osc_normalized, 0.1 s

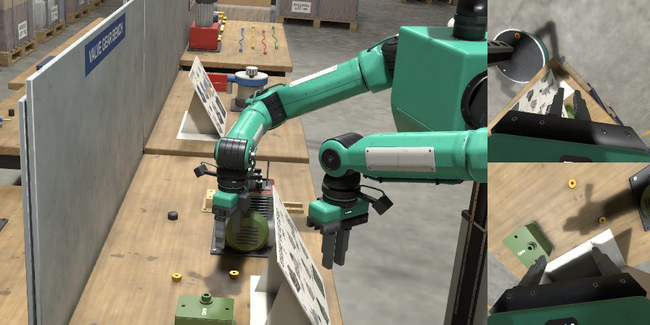R 562 -74 186, 0 -1 -100, -58 -81 1, 89. L 453 324 319, -1 0 -100, 92 39 -1, 19. Base. Camera 924 1455 933, -23 -91 -34, -97 23 6

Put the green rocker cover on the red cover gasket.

[0.056, 0.140, -0.075, -0.004, -0.003, 0.102, -0.80, 0.000, 0.000, 0.000, 0.000, 0.000, 0.000, 0.65, 0.000, 0.000, 0.000]
